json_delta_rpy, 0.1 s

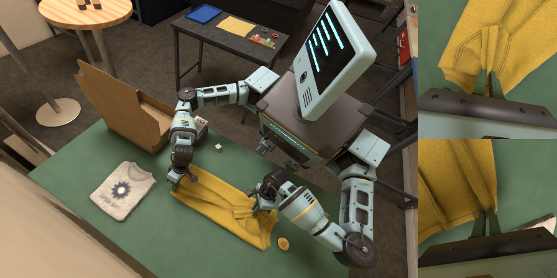R 609 -218 24, 31 10 -95, 91 27 32, 9. L 421 106 35, 29 11 -95, -70 -66 -29, 10. Base. Camera 805 78 900, -47 -36 -81, -72 69 10

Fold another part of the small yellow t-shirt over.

{"right": {"position": {"x": -2.4, "y": -0.8, "z": -0.1}, "rotation": {"roll": -0.7, "pitch": 1.7, "yaw": 0.0}}, "left": {"position": {"x": -1.8, "y": -1.3, "z": -0.2}, "rotation": {"roll": -0.7, "pitch": 1.8, "yaw": 0.2}, "grip": 0.17}}
